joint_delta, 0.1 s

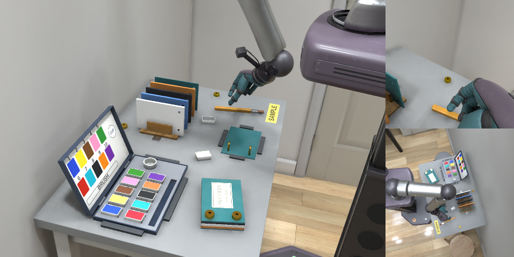R joints 11 87 -16 118 4 -66 68, 390 -183 79, 44 19 -88, 39 -92 0, 23, tips 15 20 124, 15 74 125, 7 43 74, -10 40 66, -21 39 59. Torso joints 903. Base. Camera 27 931 705, 34 -77 -54, -90 -43 4

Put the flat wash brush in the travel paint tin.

R559543463440448499534501t500500500i500499500m499500499r500500500l500500500 T502 B500500500
